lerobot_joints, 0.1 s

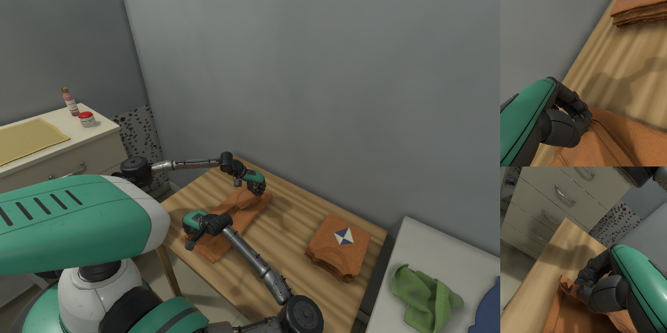R joints 88 38 -78 123 84 -47 -8, 388 92 50, 0 24 -97, 3 97 24, 0, tips 13 48 121, 22 54 124, 4 56 124, -13 52 122, -27 54 110. L joints 104 27 -84 76 77 -53 15, 689 9 78, 7 -6 -100, -79 60 -10, 0, tips 14 -48 120, 20 -58 126, 4 -55 125, -13 -51 122, -28 -53 110. Torso joints 127. Base. Camera 88 -400 812, 62 47 -63, 62 -79 3
{"right_j1.pos": 87.9, "right_j2.pos": 37.6, "right_j3.pos": -78.2, "right_j4.pos": 122.5, "right_j5.pos": 84.4, "right_j6.pos": -47.2, "right_j7.pos": -8.0, "right_grip.pos": 0, "right_thumb_x.pos": 12.6, "right_thumb_y.pos": 47.7, "right_thumb_z.pos": 121.0, "right_index_x.pos": 21.5, "right_index_y.pos": 54.0, "right_index_z.pos": 124.5, "right_middle_x.pos": 3.6, "right_middle_y.pos": 56.3, "right_middle_z.pos": 124.3, "right_ring_x.pos": -12.7, "right_ring_y.pos": 51.9, "right_ring_z.pos": 122.0, "right_little_x.pos": -27.1, "right_little_y.pos": 53.8, "right_little_z.pos": 109.6, "left_j1.pos": 104.0, "left_j2.pos": 26.6, "left_j3.pos": -83.8, "left_j4.pos": 76.2, "left_j5.pos": 76.6, "left_j6.pos": -52.7, "left_j7.pos": 15.2, "left_grip.pos": 0, "left_thumb_x.pos": 14.1, "left_thumb_y.pos": -47.8, "left_thumb_z.pos": 120.5, "left_index_x.pos": 20.1, "left_index_y.pos": -57.9, "left_index_z.pos": 125.6, "left_middle_x.pos": 3.6, "left_middle_y.pos": -55.2, "left_middle_z.pos": 124.7, "left_ring_x.pos": -12.7, "left_ring_y.pos": -50.7, "left_ring_z.pos": 121.5, "left_little_x.pos": -28.0, "left_little_y.pos": -52.7, "left_little_z.pos": 109.5, "t1.pos": 127.5, "forward.pos": 0.0, "left.pos": 0.0, "turn_left.pos": 0.0}

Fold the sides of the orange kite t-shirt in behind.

{"right_j1.pos": 87.1, "right_j2.pos": 38.7, "right_j3.pos": -78.3, "right_j4.pos": 123.1, "right_j5.pos": 84.3, "right_j6.pos": -46.3, "right_j7.pos": -9.0, "right_grip.pos": 0, "right_thumb_x.pos": 19.6, "right_thumb_y.pos": 73.2, "right_thumb_z.pos": 106.0, "right_index_x.pos": 19.5, "right_index_y.pos": 38.7, "right_index_z.pos": 116.8, "right_middle_x.pos": 4.7, "right_middle_y.pos": 47.0, "right_middle_z.pos": 120.2, "right_ring_x.pos": -12.7, "right_ring_y.pos": 52.7, "right_ring_z.pos": 122.0, "right_little_x.pos": -27.2, "right_little_y.pos": 53.8, "right_little_z.pos": 109.6, "left_j1.pos": 104.3, "left_j2.pos": 25.7, "left_j3.pos": -85.6, "left_j4.pos": 75.6, "left_j5.pos": 77.0, "left_j6.pos": -51.2, "left_j7.pos": 15.6, "left_grip.pos": 0, "left_thumb_x.pos": 19.0, "left_thumb_y.pos": -71.5, "left_thumb_z.pos": 106.5, "left_index_x.pos": 19.6, "left_index_y.pos": -36.9, "left_index_z.pos": 116.2, "left_middle_x.pos": 4.1, "left_middle_y.pos": -47.4, "left_middle_z.pos": 120.6, "left_ring_x.pos": -12.7, "left_ring_y.pos": -50.7, "left_ring_z.pos": 121.5, "left_little_x.pos": -27.9, "left_little_y.pos": -52.7, "left_little_z.pos": 109.5, "t1.pos": 126.5, "forward.pos": 0.0, "left.pos": 0.1, "turn_left.pos": 0.0}
